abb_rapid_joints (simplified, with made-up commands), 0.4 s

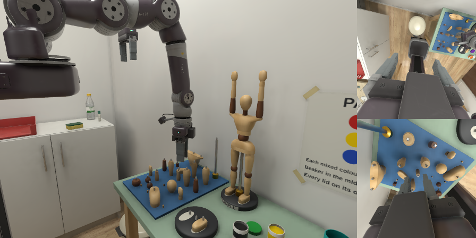R joints 5 80 -13 103 -1 10 51, 453 -224 109, -1 0 -100, -83 -56 1, 34. L joints -14 7 13 104 0 56 14, 401 104 490, 0 0 -100, 0 -100 0, 94. Torso joints 858. Base. Camera 24 -757 400, 60 77 -21, 79 -61 0
T_ROB_R: MoveAbsJ [5.1,80.4,-12.6,102.9,-0.8,9.5,51.3], v10, fine, tool0;
T_ROB_R: g_MoveTo 34.1;
T_ROB_L: MoveAbsJ [-14.1,7.0,12.6,104.4,-0.1,56.1,14.1], v10, fine, tool0;
T_ROB_L: g_MoveTo 94.0;
Set_torso [857.9];
Set_base [0.0,0.0,0.0];

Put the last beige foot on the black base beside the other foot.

T_ROB_R: MoveAbsJ [-1.3,90.2,-13.6,86.8,-0.5,16.4,27.8], v200, fine, tool0;
T_ROB_L: MoveAbsJ [-14.1,6.9,12.6,104.4,0.0,56.1,14.1], v10, fine, tool0;
Set_base [-0.2,-0.1,0.0];
